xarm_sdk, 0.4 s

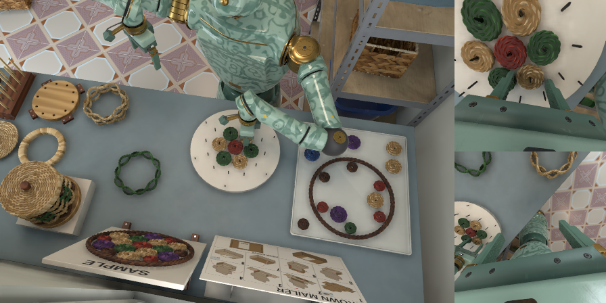R 397 -210 281, 1 0 -100, -33 -94 0, 110. L 394 169 45, 1 0 -100, -91 -41 -1, 63. Base. Camera 903 377 1140, -35 -20 -92, -47 88 -1
right.set_servo_cartesian([396.9, -209.6, 280.5, -179.8, -0.2, -19.1])
right.set_gripper_position(850)
left.set_servo_cartesian([394.3, 168.9, 45.5, -179.4, -0.1, -65.7])
left.set_gripper_position(483)
base.move(0.0, 0.0, 0.0)

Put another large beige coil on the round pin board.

right.set_servo_cartesian([396.9, -209.6, 280.6, -179.8, -0.3, -19.1])
left.set_servo_cartesian([400.2, 207.9, 83.7, -179.4, -0.1, -60.6])
base.move(0.0, 0.1, 0.0)
